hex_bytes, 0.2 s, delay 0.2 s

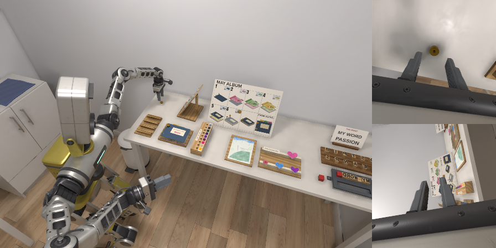R -93 848 515, 86 7 50, 0 99 -14, 23. L -207 1024 1320, 0 100 0, -31 0 -95, 46. Base. Camera 1079, -1 70 71, 100 2 0

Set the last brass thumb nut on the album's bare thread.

800800800800800800CAE8008038A880080080093E800800800
